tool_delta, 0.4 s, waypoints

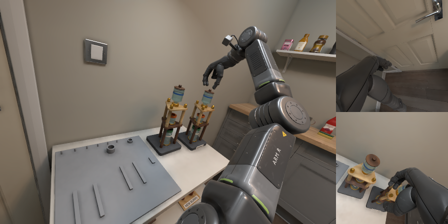R 222 64 613, 1 100 1, -45 -1 89, 40, tips 15 19 124, 23 75 126, 6 74 125, -10 40 66, -22 39 59. L -443 118 1, 0 100 0, 92 0 -38, 96, tips 15 12 123, 21 -106 124, 4 -106 125, -13 -107 122, -28 -104 102. Base. Head -68 17. Camera 499, 9 37 92, 97 -23 0

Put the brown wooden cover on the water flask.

R495493500501501499501t500500500i500500500m500500500r500500500l500500499 L501500499500500500500 B500500500 E501500
